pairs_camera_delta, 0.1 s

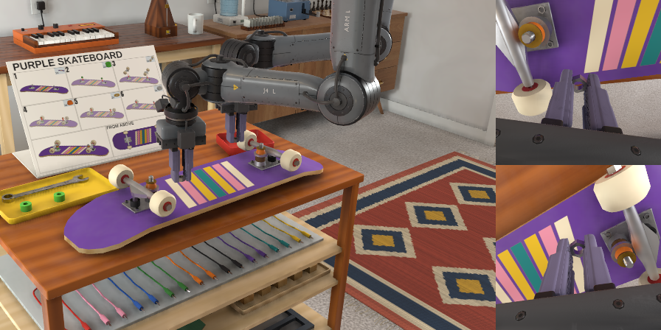R -32 -73 1536, -4 92 40, 92 -13 37, 16. L -144 20 1311, -4 91 40, 92 -12 37, 16. Base. Camera 1411, 4 -91 -40

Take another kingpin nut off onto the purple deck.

R: position x=-8 y=+28 z=+14 rotation rx=+0.4 ry=+1.0 rz=+0.7 grip=-16 | L: position x=+4 y=+31 z=+13 rotation rx=+0.1 ry=+0.9 rz=+0.5 grip=-16 | base forward=+0 left=+0 turn_left=+0.0
